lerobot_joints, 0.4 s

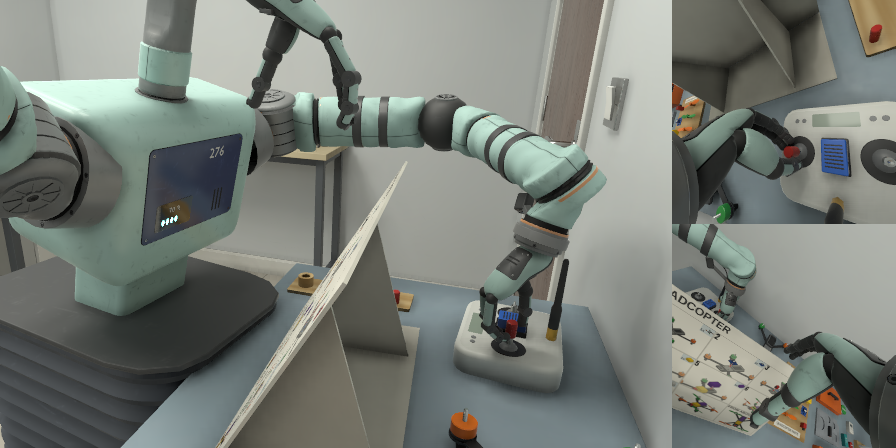R joints 148 74 -78 127 -105 112 -131, 358 -113 357, -8 0 -100, 100 0 -8, 81, tips 13 -10 103, 18 89 104, 3 90 105. L joints 100 44 -82 76 142 -96 -54, 562 107 71, 23 25 -94, 64 69 34, 21, tips 13 -23 104, 20 -56 106, 6 -56 105. Torso joints 165. Base. Camera 592 -529 402, -40 86 -32, 90 43 4
{"right_j1.pos": 147.7, "right_j2.pos": 74.2, "right_j3.pos": -77.7, "right_j4.pos": 126.8, "right_j5.pos": -105.0, "right_j6.pos": 112.0, "right_j7.pos": -131.1, "right_grip.pos": 100, "right_thumb_x.pos": 12.6, "right_thumb_y.pos": -10.4, "right_thumb_z.pos": 103.3, "right_index_x.pos": 17.8, "right_index_y.pos": 89.0, "right_index_z.pos": 104.3, "right_middle_x.pos": 3.4, "right_middle_y.pos": 89.6, "right_middle_z.pos": 105.3, "left_j1.pos": 99.8, "left_j2.pos": 44.5, "left_j3.pos": -81.9, "left_j4.pos": 75.5, "left_j5.pos": 142.3, "left_j6.pos": -96.3, "left_j7.pos": -54.4, "left_grip.pos": 26, "left_thumb_x.pos": 12.7, "left_thumb_y.pos": -22.7, "left_thumb_z.pos": 104.5, "left_index_x.pos": 19.9, "left_index_y.pos": -56.2, "left_index_z.pos": 105.6, "left_middle_x.pos": 5.7, "left_middle_y.pos": -56.2, "left_middle_z.pos": 105.2, "t1.pos": 164.6, "forward.pos": 0.0, "left.pos": 0.0, "turn_left.pos": 0.0}

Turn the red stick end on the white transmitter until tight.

{"right_j1.pos": 147.7, "right_j2.pos": 74.2, "right_j3.pos": -77.7, "right_j4.pos": 126.8, "right_j5.pos": -105.0, "right_j6.pos": 112.0, "right_j7.pos": -131.1, "right_grip.pos": 100, "right_thumb_x.pos": 12.6, "right_thumb_y.pos": -10.3, "right_thumb_z.pos": 103.3, "right_index_x.pos": 17.8, "right_index_y.pos": 89.0, "right_index_z.pos": 104.3, "right_middle_x.pos": 3.4, "right_middle_y.pos": 89.6, "right_middle_z.pos": 105.3, "left_j1.pos": 104.1, "left_j2.pos": 50.4, "left_j3.pos": -90.2, "left_j4.pos": 83.9, "left_j5.pos": 130.6, "left_j6.pos": -73.3, "left_j7.pos": -12.1, "left_grip.pos": 26, "left_thumb_x.pos": 12.0, "left_thumb_y.pos": -22.9, "left_thumb_z.pos": 104.5, "left_index_x.pos": 19.8, "left_index_y.pos": -56.2, "left_index_z.pos": 105.8, "left_middle_x.pos": 5.7, "left_middle_y.pos": -56.3, "left_middle_z.pos": 105.2, "t1.pos": 164.7, "forward.pos": -0.1, "left.pos": 0.0, "turn_left.pos": 0.0}
